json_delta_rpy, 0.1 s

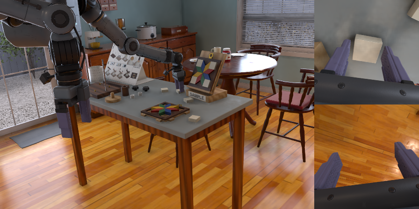R 356 -448 280, 0 0 -100, 0 100 0, 94. L 391 725 25, 7 5 -100, -55 83 0, 56. Base. Camera 806 -1134 607, -28 90 -34, 96 27 -7

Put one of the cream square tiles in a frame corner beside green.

{"left": {"position": {"x": -0.4, "y": -0.4, "z": 0.2}, "grip": 0.17}}
